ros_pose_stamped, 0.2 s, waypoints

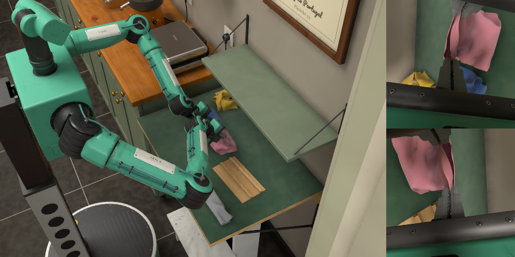R 647 -133 105, 66 14 -74, 75 -1 66, 3. L 646 -45 107, 65 -14 -74, -75 0 -66, 2. Base. Camera 25 -1251 1504, 28 63 -72, 89 -45 -5
right_pose: {position: {x: 0.6471, y: -0.1329, z: 0.1053}, orientation: {x: 0.644, y: 0.675, z: 0.298, w: 0.201}}
right_gripper: {position: 0.0027}
left_pose: {position: {x: 0.6457, y: -0.0455, z: 0.1074}, orientation: {x: -0.642, y: 0.678, z: -0.297, w: 0.201}}
left_gripper: {position: 0.0023}
base: {forward: 0.0000, left: 0.0000, turn_left: 0.000}

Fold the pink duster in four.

right_pose: {position: {x: 0.6435, y: -0.1331, z: 0.1416}, orientation: {x: 0.645, y: 0.676, z: 0.294, w: 0.200}}
right_gripper: {position: 0.0000}
left_pose: {position: {x: 0.6423, y: -0.0451, z: 0.1446}, orientation: {x: -0.643, y: 0.678, z: -0.295, w: 0.199}}
left_gripper: {position: 0.0000}
